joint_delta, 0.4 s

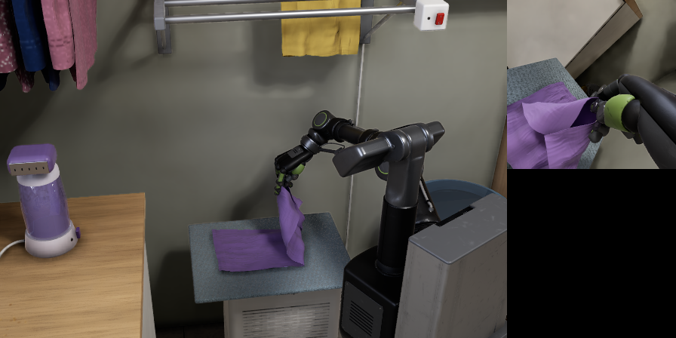R joints 126 27 19 47 13 -77 -88, 588 -176 209, 3 11 -99, 27 96 11, 0, tips 20 70 101, 25 84 113, 3 34 105, -12 48 55, -26 46 51. Torso joints 465. Camera -578 814 1149, 70 -52 -50, -60 -80 -1

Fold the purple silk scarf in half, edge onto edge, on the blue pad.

R418446527375511443499500t503512489i500490500m500500500r500500500l500500500
